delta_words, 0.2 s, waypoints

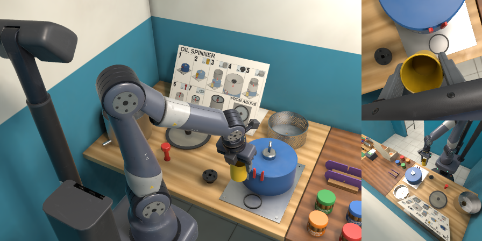R 123 883 838, 17 96 24, 83 0 -56, 54. Base. Camera 1065, -5 63 77, 100 7 0

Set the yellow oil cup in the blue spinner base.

R right 21 down 34 near 27 cw 5 close 10 B500500500
